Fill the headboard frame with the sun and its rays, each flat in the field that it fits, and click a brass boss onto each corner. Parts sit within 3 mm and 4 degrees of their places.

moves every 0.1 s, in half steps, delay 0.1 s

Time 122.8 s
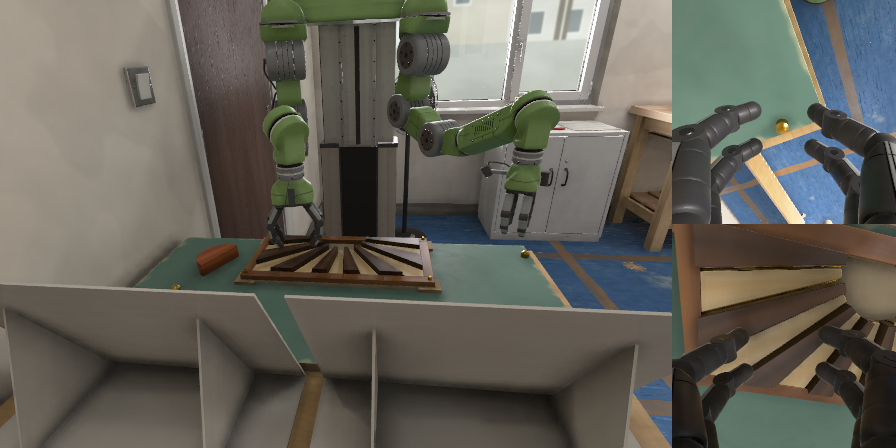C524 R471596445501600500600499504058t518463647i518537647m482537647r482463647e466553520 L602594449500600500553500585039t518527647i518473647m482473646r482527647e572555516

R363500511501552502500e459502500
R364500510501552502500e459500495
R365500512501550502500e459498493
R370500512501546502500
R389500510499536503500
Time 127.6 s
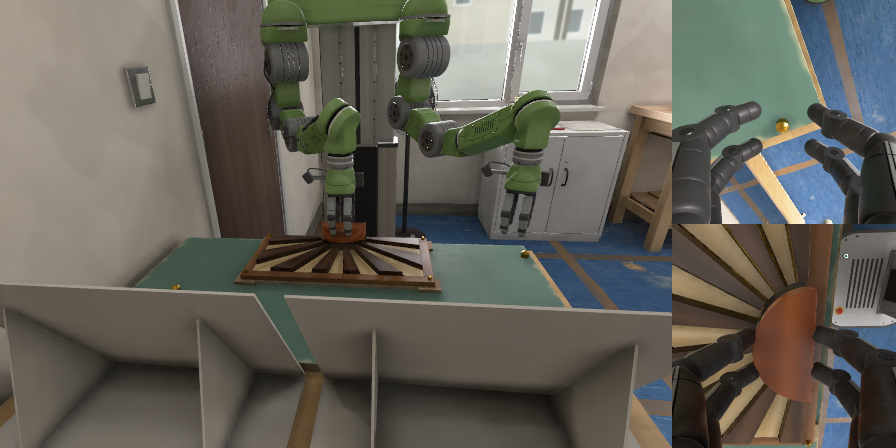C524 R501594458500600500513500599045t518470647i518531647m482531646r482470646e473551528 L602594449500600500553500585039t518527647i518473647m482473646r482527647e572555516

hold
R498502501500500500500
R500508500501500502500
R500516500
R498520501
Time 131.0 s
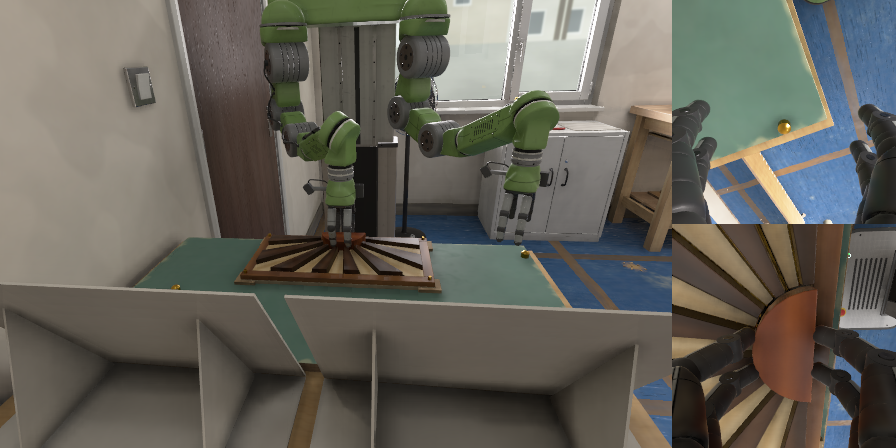C524 R501601458499600500513500599046t518469647i518532647m482532646r482469646e473554528 L601594448500600500553500585122t518569647i518431648m482431647r482569647e572555515

Rt500498500i500502500m500502500r500498500 L449504453500486500500t500493499i500510499m500510499r500490499e493494470
R498502501t500497500i500502500m500502500r500497500 L445502450500484500500t500494500i500510500m500511500r500489500
R497494504t500495500i500503500m500503500r500495501 L445502450498486501500t500495500i500511500m500512500r500488500
R497474504t500495500r500495501 L447502449498486501500t500494500i500512500m500512499r500488499
R489460501500502500500m500501500 L447502449498488501500t500493500i500511497m500512495r500488495
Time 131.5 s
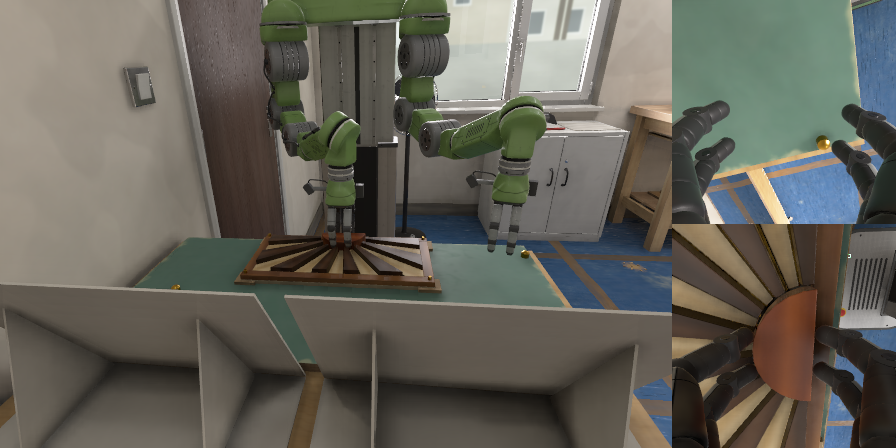C524 R500601458499600500513500599053t518466647i518535647m482535646r482466646e473554529 L589595436500600501542499591093t518556647i518447647m482448647r482552647e570554507

R464470497500510500500t500499500r500499500 L445500450497488499500t500492500i500511491m500512489r500488489
R434490495499522498500 L446502452497488499500t500492499i500513485m500513485r500487485
R403498494499532498500 L444500451498488501500t500491496i500511487m500511489r500489489
R383498491500538500500 L444498451498488501500t500491492i500509492m500503494r500497494
R376498490500542500500 L445498450498486501500t500490488i500503497m500503498r500497498
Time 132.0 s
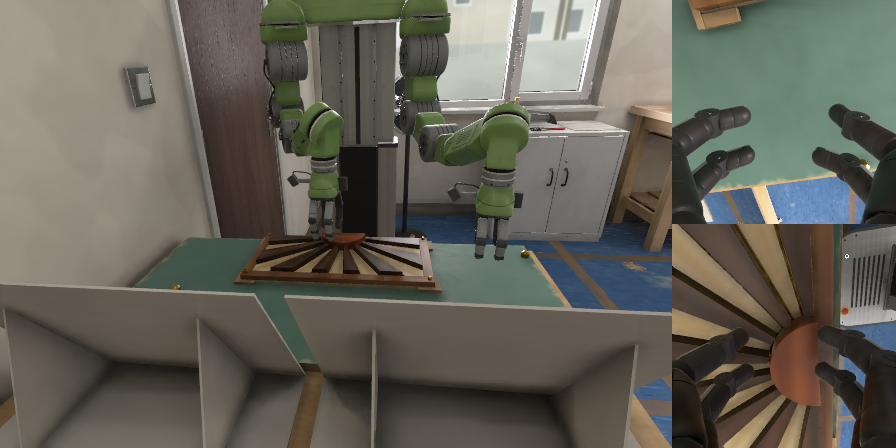C524 R489596457500600499526501596057t518463646i518537647m482536646r482463647e469552530 L575596422500600501531499595060t518544645i518468633m482469632r482531632e566554496

R377500492500542500500 L447498449498486501500t500489488i500503499
R378500494501542502500 L447498449498488501500t500491494i500501500m500501500r500499500
R380500502501542502500 L448498451498492501500t500498503i500506499m500505499r500495499
R382500521501542502500 L448498451498492501500t500505503i500501500m500501500r500499500
R384498538501540502500 L448496451497490499500t500500497
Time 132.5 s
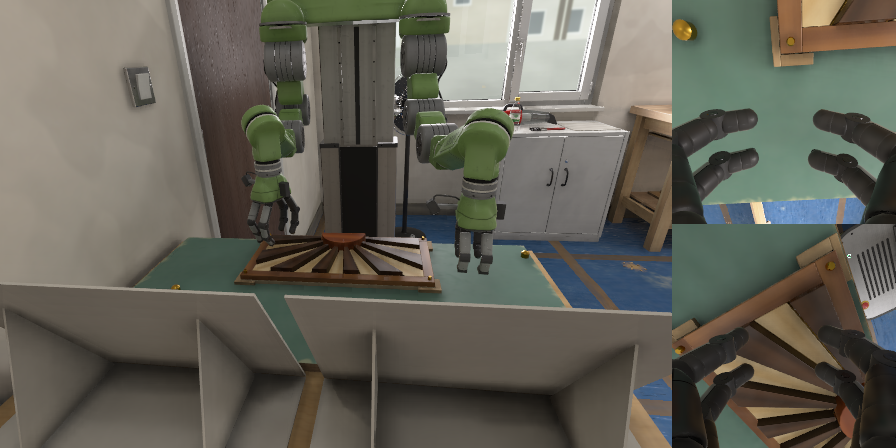C524 R457596455501600500559500580057t518463646i518537647m482536646r482463647e462553530 L562596409500600501521499598041t518530633i518473630m482472630r482528630e561551483

R384498546501542502500 L446496452497490499500t500497495
R385498545499542503500 L446496452498492501500
R386496546501544502500 L447498449496494502500t500498499i500499500
R386492546501542502500 L451502452496496502500t500498499
R384490546501542502500 L461514462t500499500
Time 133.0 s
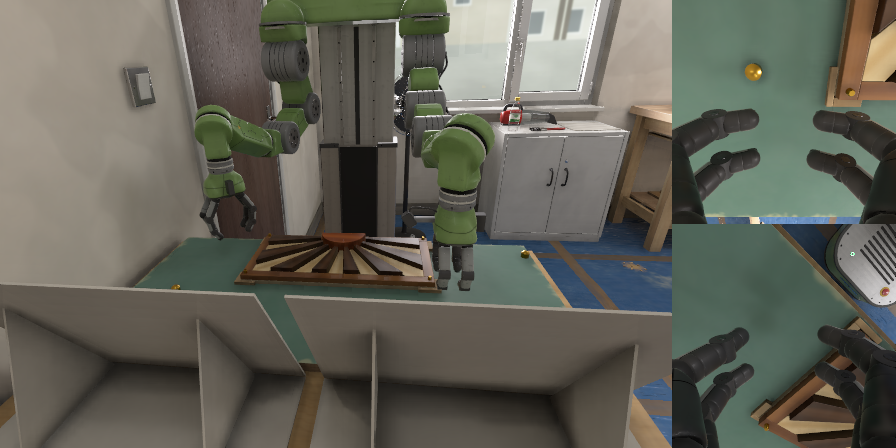C524 R428596465501600500585499553057t518463646i518537647m482536646r482463647e456553534 L548596395500600501514499599040t518529631i518473630m482473630r482527630e555544471

R393490542501540502500 L474532473t500499500
R413490536501532502500 L489558488
R439492526501522502500 L497564499
R471496514 L502542504
L504514503
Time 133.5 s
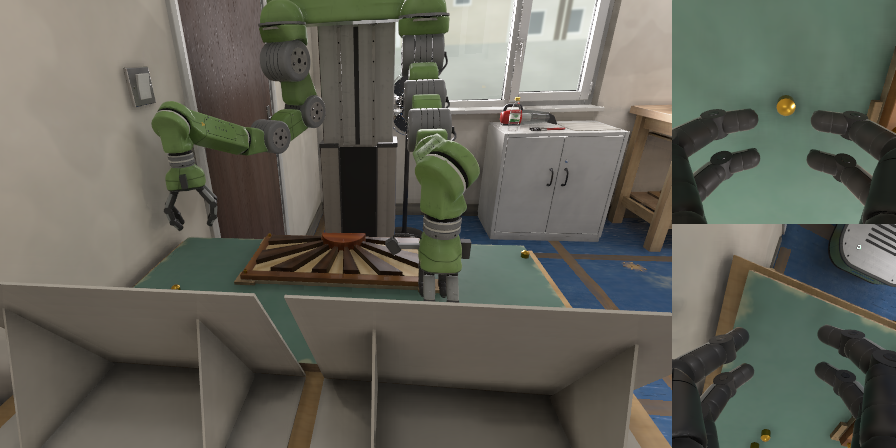C524 R403594474501600500597499525057t518463646i518537647m482536646r482463647e449552533 L542606389500600501513499599039t518527631i518473630m482473630r482527630e552540466

R501498502
hold
hold
hold
R504498500 L502498504
hold
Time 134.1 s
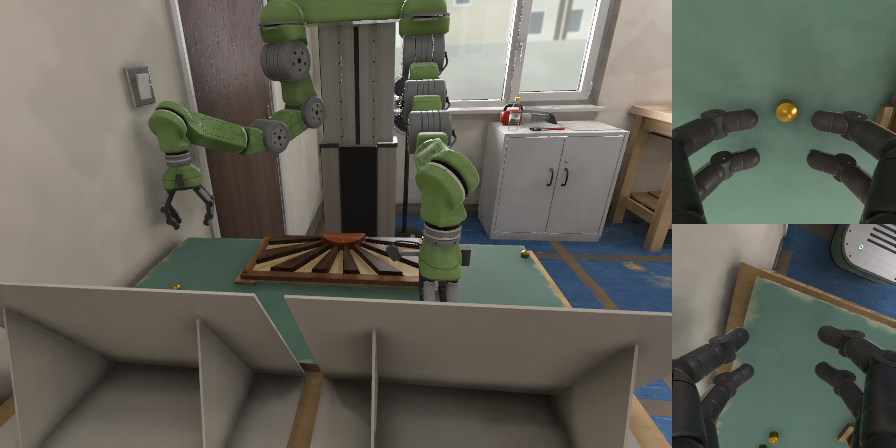C524 R402594474501600500597499524057t518463646i518537647m482536646r482463647e448552533 L542608389500600500513500599039t518527631i518473630m482473630r482527630e552541466

hold
hold
L503520505t500496500i500504500m500504500r500496500
L506538506t500490500i500510500m500510500r500490500
L506532506t500489500i500512500m500512500r500488500
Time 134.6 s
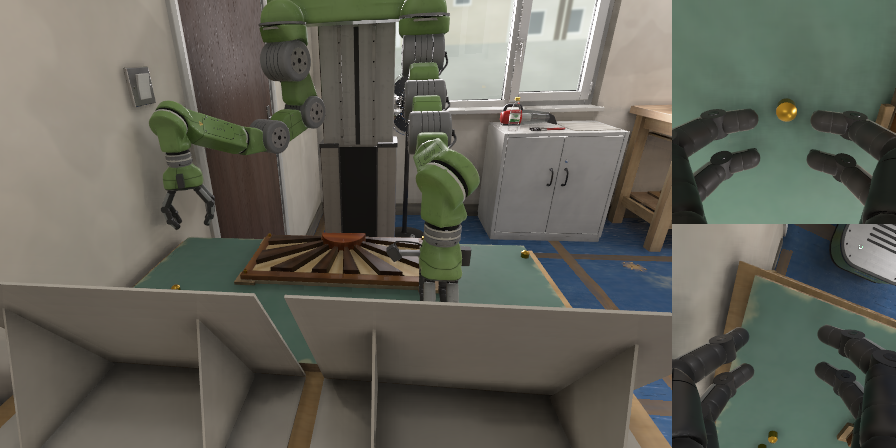C524 R403593474501600500597500524057t518463646i518537647m482536646r482463647e448552533 L542609389500600500513500599038t518527631i518473630m482473630r482527630e552541466

Lt500491500i500512500m500512500r500488500
Lt500494500i500505500m500505500r500494500
Lt500495500i500505500m500505500r500495500
Lt500505499i500503498m500502499r500499499
L501500502t500502498i500508496m500506497r500495497
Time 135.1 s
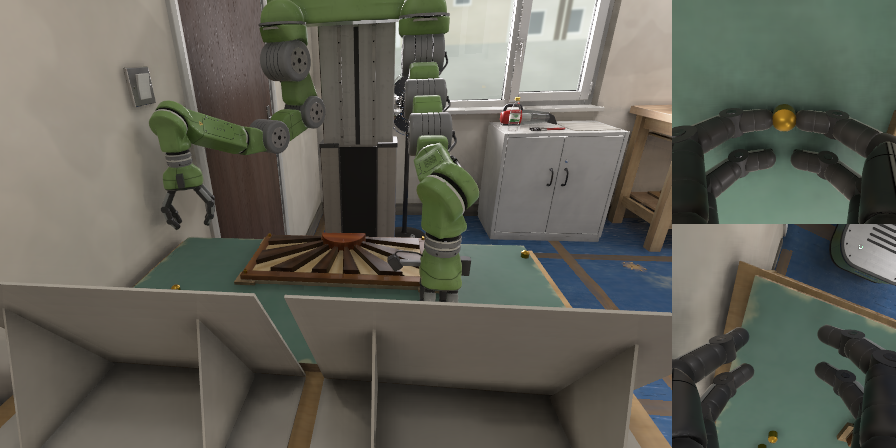C524 R403593474501600500597499524057t518463646i518537647m482536646r482463647e448552533 L543613390500600500513500599015t518515631i518484631m482486630r482513630e552542466

Lt500499496i500512493m500509494r500491494
L501490502t500495497m500510495r500490495
L502458504t500491496i500511496m500509496r500490496
L501426506500502500500t500491497m500507498r500493498
L505428518500514500500t500491497i500512496m500508497r500492497
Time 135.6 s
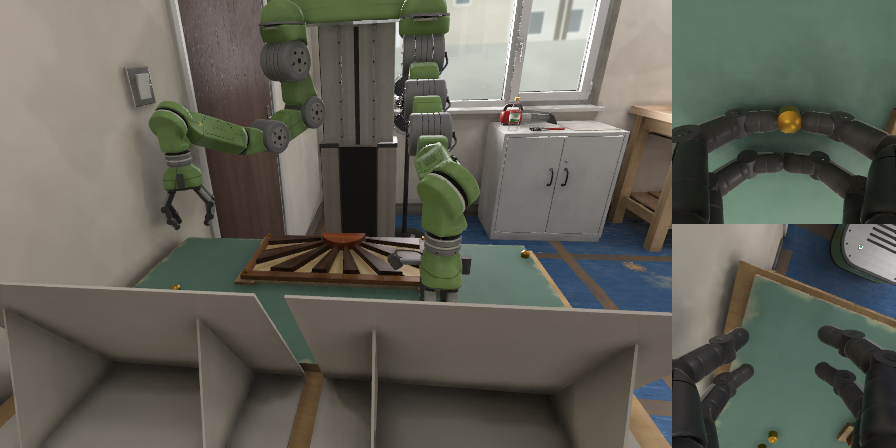C524 R403593474501600500597499524057t518463646i518537647m482536646r482463647e448552533 L543611389500600500513500599013t518517629i518489629m482494627r482506627e552542466

L511454533502528499500i500513494
L518480549502546499500
L522492561502562499500
L525500566502572499500
L524500564502574499500
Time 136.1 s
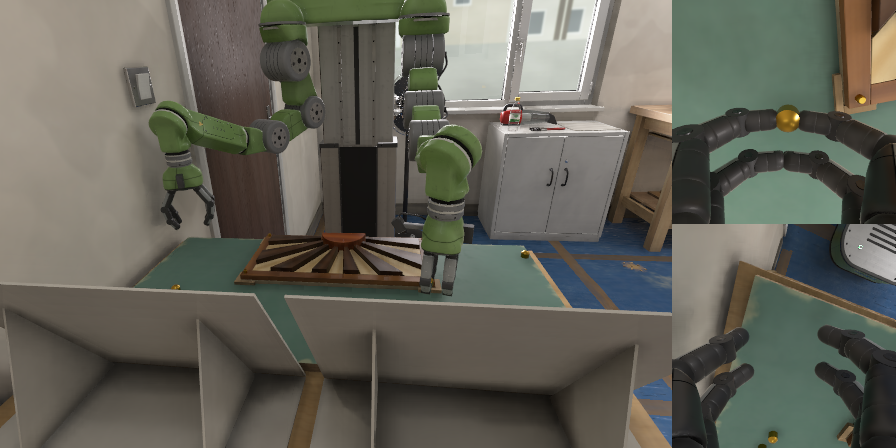C524 R403593474501600500597499524057t518463646i518537647m482536646r482463647e448552533 L545600398500600499542501591012t518516630i518489631m482494628r482506628e554548475

L520508557502564499500
L515516544502548499500
L509514525502526499500
hold
hold
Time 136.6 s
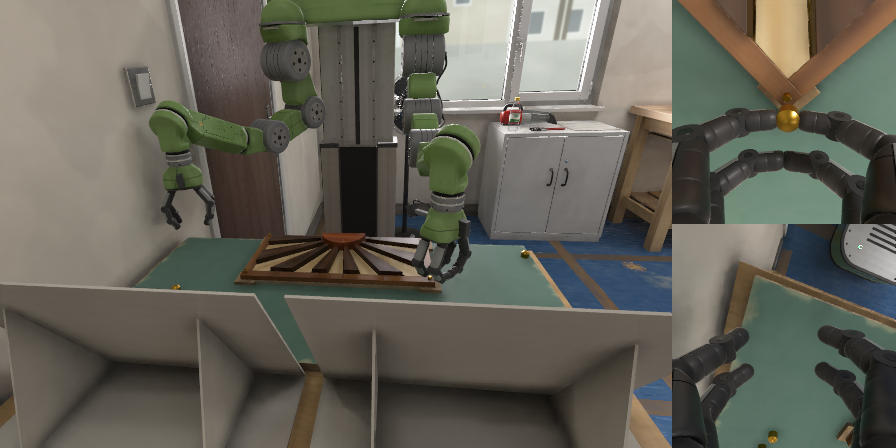C524 R403593474501600500597499524057t518463646i518537647m482536646r482463647e448552533 L549602410500600499579500562012t518516630i518489631m482494628r482506628e556555486

hold
L496508505
L493518508500502500500
L493518508
L496510505
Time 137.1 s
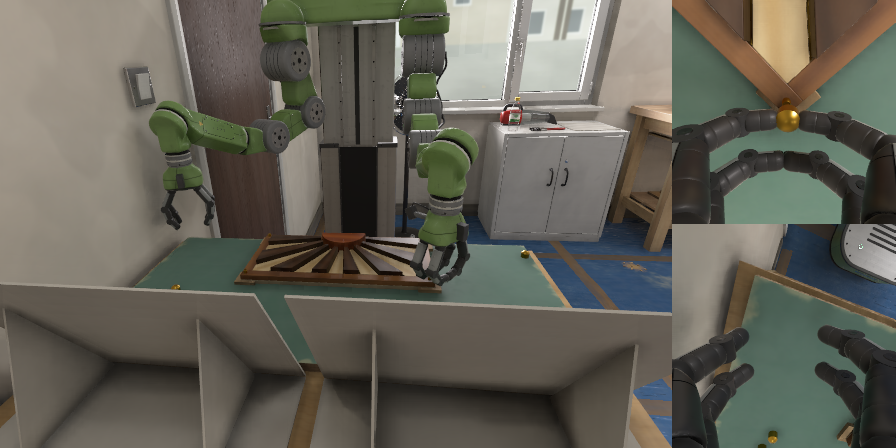C524 R403593474501600500597499524057t518463646i518537647m482536646r482463647e448552533 L549604410500600500579500561012t518516630i518489631m482494628r482506628e556556486

L499504503
hold
hold
hold
L501500502
L501502502t500493497i500514492
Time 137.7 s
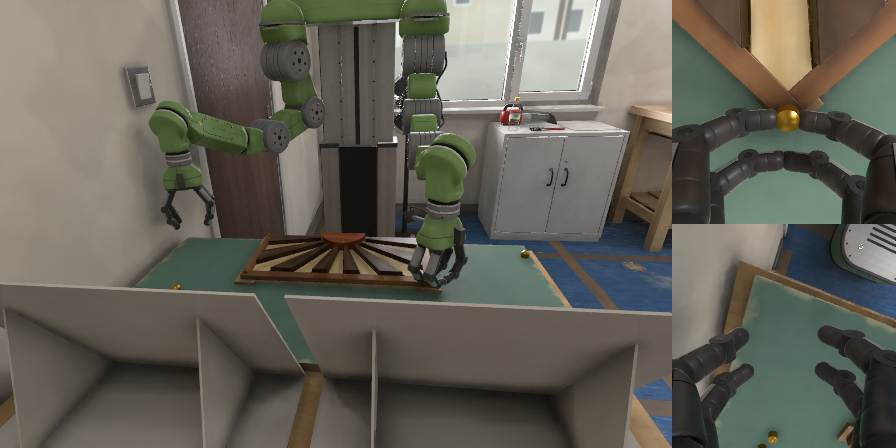C524 R403593474501600500597499524057t518463646i518537647m482536646r482463647e448552533 L548606411500600500580500561012t518516630i518489631m482494628r482506628e556557487

L501504502
L501504502
L501504502
L501506502
hold
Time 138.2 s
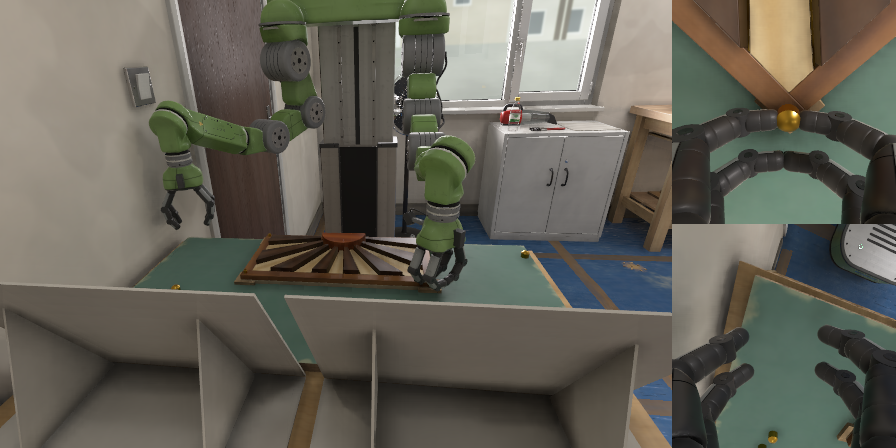C524 R403593474501600500597499524057t518463646i518537647m482536646r482463647e448552533 L548607411500600500580500561012t518516630i518489631m482494628r482506628e556557487

hold
hold
L501500502t500494497i500510494m500506497r500494497
Lt500498499i500504498m500502499r500498499
Lt500501500i500499500m500499500r500501500
Lt500501500
